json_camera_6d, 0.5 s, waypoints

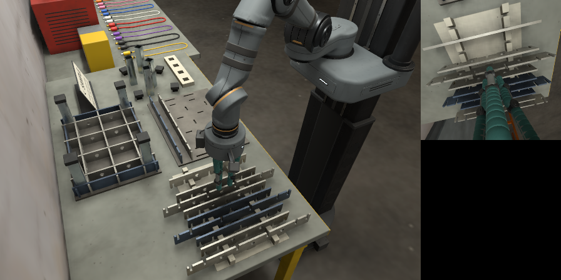R 36 118 882, 0 72 69, 58 -57 59, 24. Base. Camera 783, 0 -72 -70
{"arm": {"position": [0.036, 0.118, 0.882], "rotation": [-0.816, -0.400, 0.416, 0.577, -0.567, 0.587], "gripper": 0.024}, "base": [0.000, 0.000, 0.000]}

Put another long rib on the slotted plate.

{"arm": {"position": [0.036, 0.147, 0.911], "rotation": [-0.817, -0.401, 0.413, 0.576, -0.567, 0.589], "gripper": 0.024}, "base": [0.000, 0.000, 0.000]}
